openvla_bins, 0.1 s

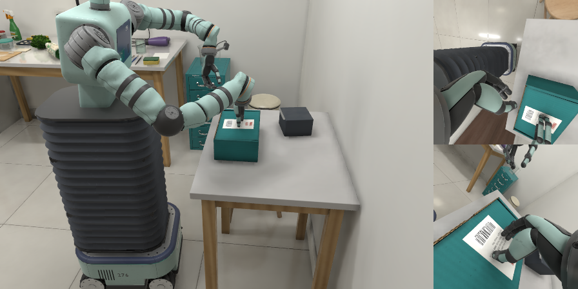R 84 -88 1288, 2 86 51, 14 -51 85, 34, tips 12 15 105, 18 62 106, 4 63 105. L -2 -242 1377, 48 84 -27, 65 -54 -53, 15, tips 13 -25 105, 18 -53 105, 3 -53 105. Base. Camera 1420, -1 -86 -51

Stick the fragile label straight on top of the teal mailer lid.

128 128 128 128 128 128 107 128 128 128 127 129 128 128 128 128 128 128 128 128 128 128 47 128 128 128 128 128 128 128 128 128 128 128 128
